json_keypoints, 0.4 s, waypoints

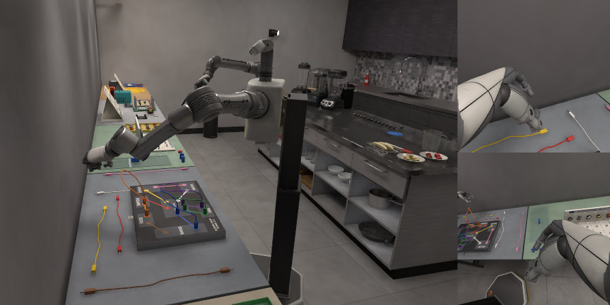R 464 -369 406, -42 53 -73, 91 29 -31, 14, tips 16 29 122, 18 72 124, 7 47 81, -11 44 71. L 658 526 233, 29 -55 -79, -88 -47 0, 19, tips 16 -27 122, 17 -76 123, 6 -47 80, -11 -44 72. Base. Camera -110 1719 759, 18 -93 -32, -98 -20 4
{"right": {"points": [514.9, -433.5, 494.3, 449.0, -374.3, 411.5, 479.9, -364.4, 401.0], "thumb": [16.2, 29.2, 122.3], "index": [17.6, 72.2, 123.6], "middle": [6.8, 46.6, 80.5], "ring": [-10.7, 43.5, 71.3]}, "left": {"points": [623.7, 591.5, 327.1, 641.1, 516.7, 232.9, 675.4, 534.8, 232.9], "thumb": [15.7, -26.5, 122.3], "index": [17.4, -75.8, 123.3], "middle": [6.5, -47.1, 80.3], "ring": [-10.7, -43.7, 71.7]}, "base": [0.0, 0.0, 0.000]}

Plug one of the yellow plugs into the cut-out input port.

{"right": {"points": [516.0, -434.3, 493.3, 449.9, -374.9, 410.8, 481.0, -365.0, 400.2], "thumb": [16.0, 29.0, 122.3], "index": [17.4, 72.7, 123.8], "middle": [6.8, 46.7, 80.6], "ring": [-10.7, 43.3, 72.0]}, "left": {"points": [625.0, 590.2, 327.1, 642.0, 515.4, 232.8, 676.8, 533.7, 232.7], "thumb": [15.5, -26.3, 122.3], "index": [17.4, -75.6, 123.2], "middle": [6.2, -47.3, 79.7], "ring": [-10.6, -43.7, 71.8]}, "base": [-33.7, 61.2, -0.005]}
